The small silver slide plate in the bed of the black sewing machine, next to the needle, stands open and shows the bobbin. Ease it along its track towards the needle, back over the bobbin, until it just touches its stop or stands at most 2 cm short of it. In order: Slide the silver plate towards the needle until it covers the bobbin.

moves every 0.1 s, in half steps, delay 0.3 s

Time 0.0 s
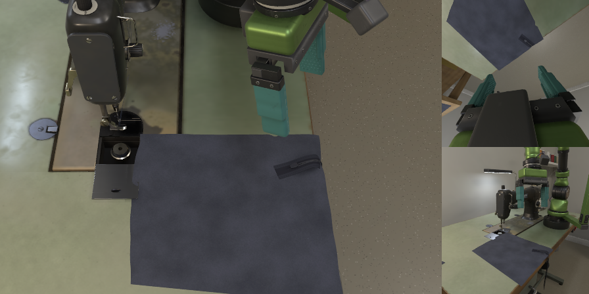C555 R526628355517598488546503589094e517549436

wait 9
R480510497502498509477
R457522493503498518460
R433534488507498525460
R419542487507496532460
R413546486508494537460
R413546486508494537460
R413548486510496535460
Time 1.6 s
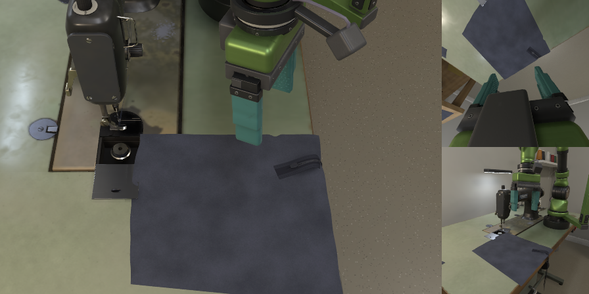C555 R511636352497600493543508590058e516551430

R415548487508496537460
R416550489508494537460
R417550491508494537500
R420554491508496537500
R427556493507496535500
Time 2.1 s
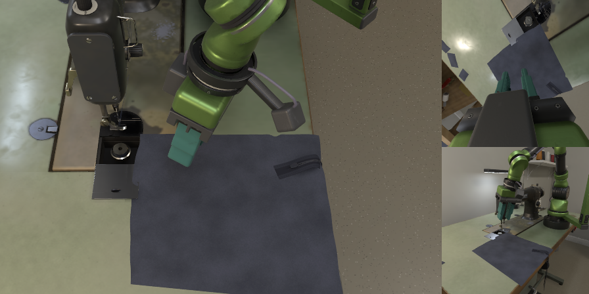C555 R488649349465594500535513593014e517557418

R439554496506496531500
R453548501505496526500
R470538503505496519500
R482528503504498515500
R492518503
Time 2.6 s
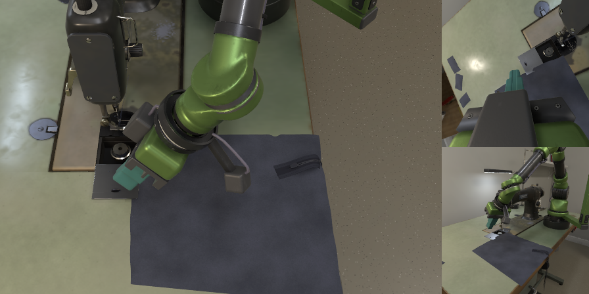C555 R471663348440580503527516595000e521567405

R497510502501500504500
R498504501
hold
hold
R497514502
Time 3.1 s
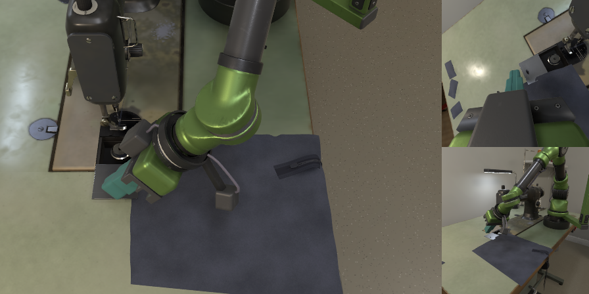C555 R470666348435576504525517595000e524570401

R494526505500502500500
R490534510
R490532513
R492528519
R497520522
R501514524
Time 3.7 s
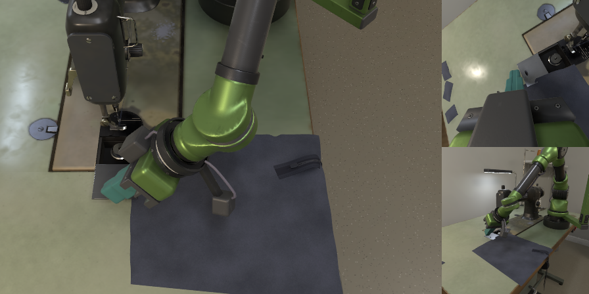C555 R468672350435576504526517595000e524573399

R502512529
R502512532
R502512532e493492508
R502512532e488492507
R502512532e489492506
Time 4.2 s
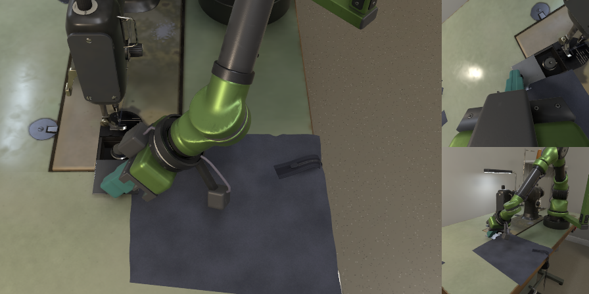C555 R467675355435576504526518595000e525572400

R502512529
R501512524
R500512523
R501512517
R501512514
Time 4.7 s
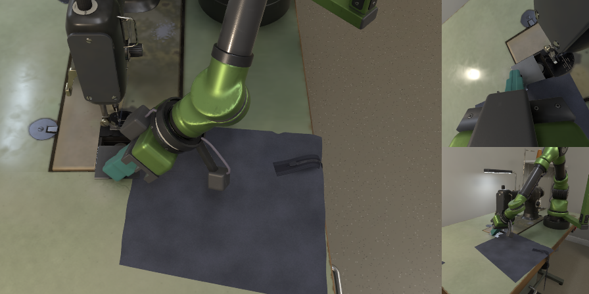C555 R467674361435576503526518595000e524569403

hold
hold
hold
hold
R501510512
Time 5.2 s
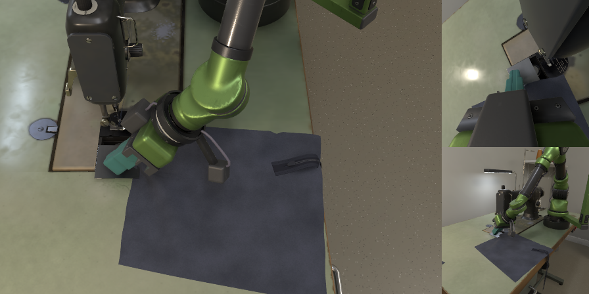C555 R467675363435576503526518595000e524568403

R499510516
R501510517
R500510520
hold
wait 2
R501502502
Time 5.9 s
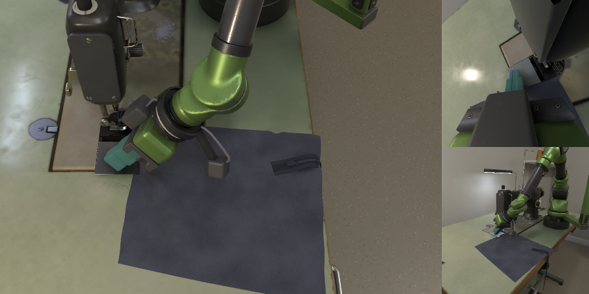C555 R467675365435576504526518595000e524568404

R502490499
R504474492
R506460485500500500540
R512446476500502500540
R519438465500500500540e490480523
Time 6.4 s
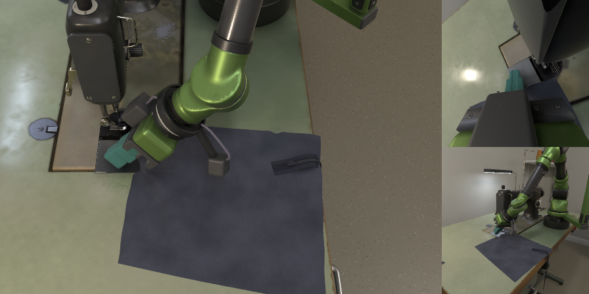C555 R468672365435576504526517595000e523566405

R526438455500500500540e486484518
R526444452500500500540
R523456457500500500540
R519468465500500500540
R513480475500500500540
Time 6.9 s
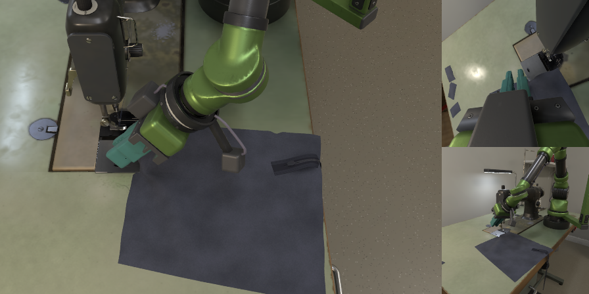C555 R473657355435576504527517595026e521562410

R508488484500500500539
R502494493
hold
hold
R500500500
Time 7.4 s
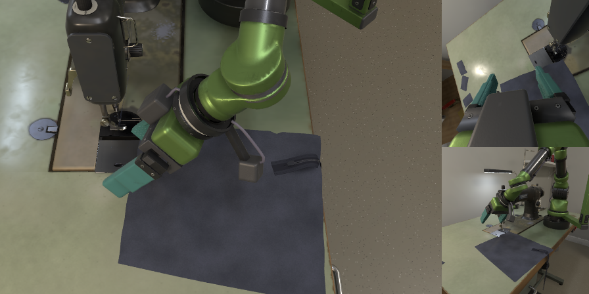C555 R476652350436576505527517595094e522563409

hold
hold
hold
hold
hold
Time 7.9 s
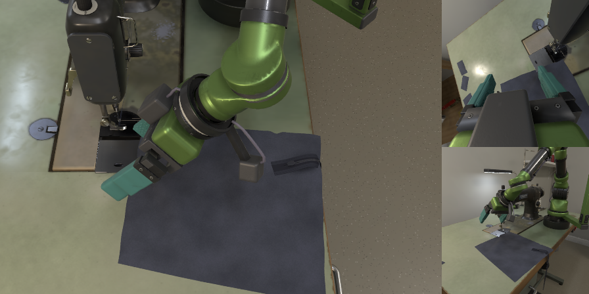C555 R476652350436576504526517595094e522563410

hold
hold
hold
hold
hold
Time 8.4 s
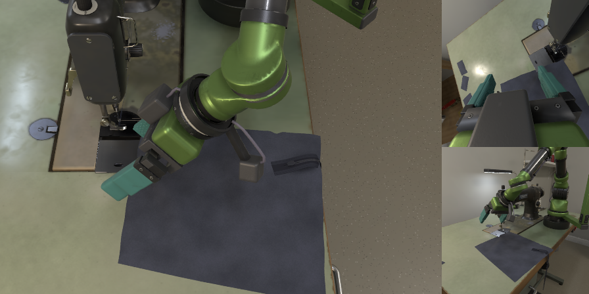C555 R476652350435576504526517595094e522563410

done
